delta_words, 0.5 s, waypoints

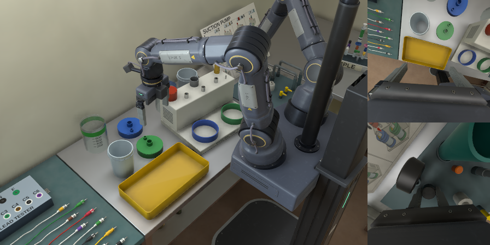R 338 1106 1526, 0 100 0, 99 0 11, 34. L -96 803 956, 0 100 0, 56 0 83, 110. Base. Camera 1121, 0 66 75, 100 0 0

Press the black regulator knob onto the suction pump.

R left 3 up 36 near 2 cw 1 close 34 L right 0 B500500500
